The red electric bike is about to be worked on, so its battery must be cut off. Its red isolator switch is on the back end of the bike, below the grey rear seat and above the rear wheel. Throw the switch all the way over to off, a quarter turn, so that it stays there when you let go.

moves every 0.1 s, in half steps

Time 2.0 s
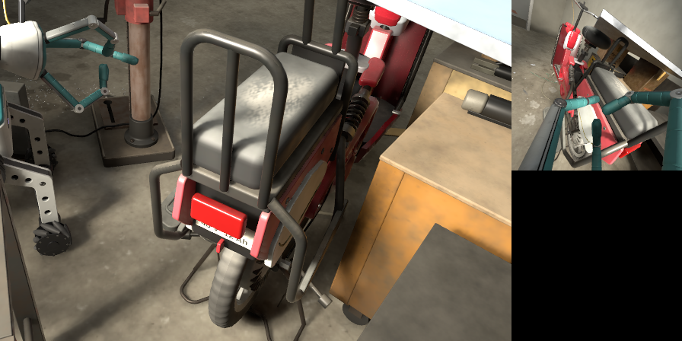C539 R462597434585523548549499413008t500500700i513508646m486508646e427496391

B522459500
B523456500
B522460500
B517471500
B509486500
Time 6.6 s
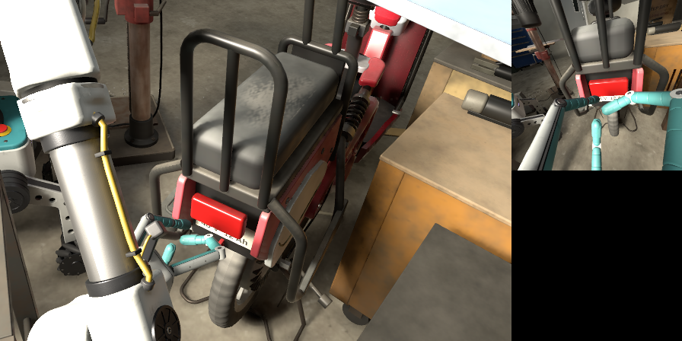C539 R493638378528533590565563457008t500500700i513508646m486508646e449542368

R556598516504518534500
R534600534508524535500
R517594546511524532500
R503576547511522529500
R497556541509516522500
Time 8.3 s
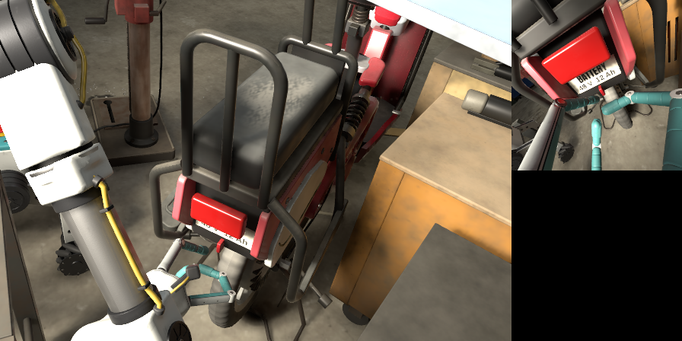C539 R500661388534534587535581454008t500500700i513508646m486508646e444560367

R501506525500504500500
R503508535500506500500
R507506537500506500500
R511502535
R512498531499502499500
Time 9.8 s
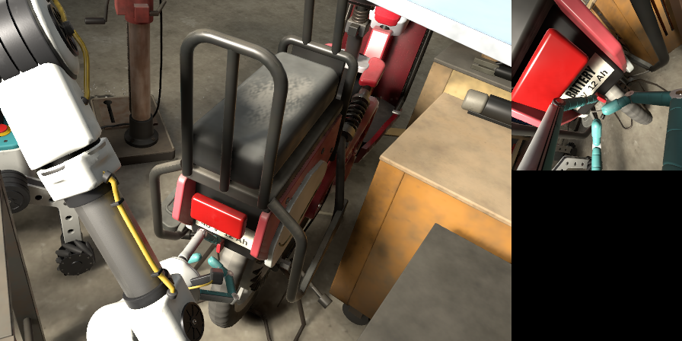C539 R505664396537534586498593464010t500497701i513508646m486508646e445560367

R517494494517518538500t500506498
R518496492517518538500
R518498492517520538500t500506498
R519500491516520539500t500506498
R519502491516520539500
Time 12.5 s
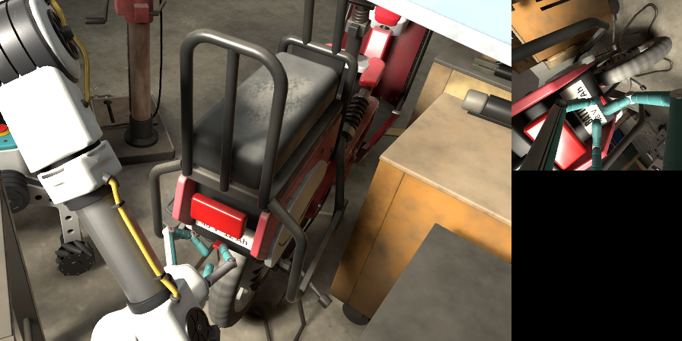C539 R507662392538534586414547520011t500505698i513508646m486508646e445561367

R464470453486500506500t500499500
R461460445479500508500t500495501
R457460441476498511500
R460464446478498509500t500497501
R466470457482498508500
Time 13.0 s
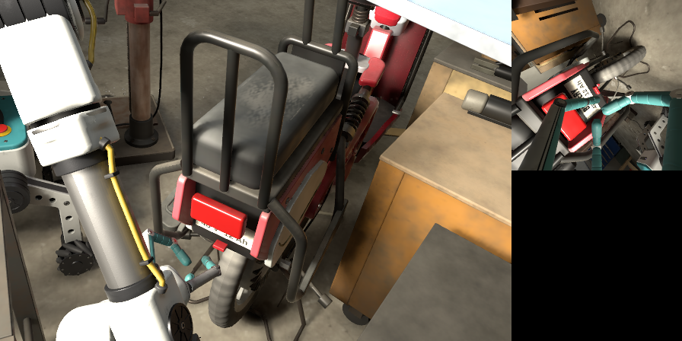C539 R500657380536547581411544514009t500501699i513508646m486508646e448546368

R479480475489500506500
R490488488494500503500
hold
hold
hold
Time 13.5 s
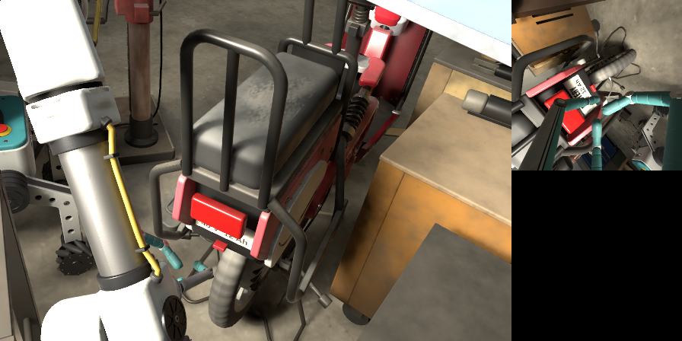C539 R497655375534553577410542511008t500500700i513508646m486508646e449542368

hold
hold
hold
hold
hold
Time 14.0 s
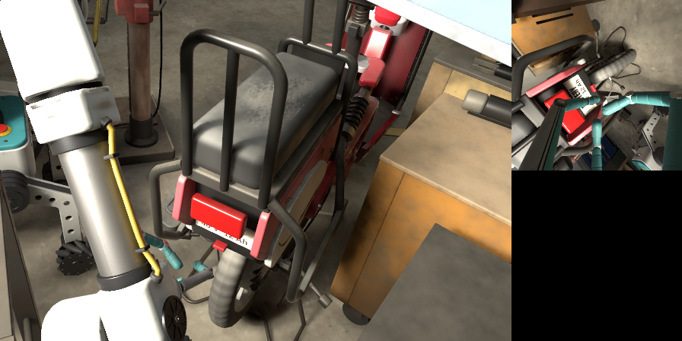C539 R497655375534553577410542511008t500500700i513508646m486508646e449542368

done
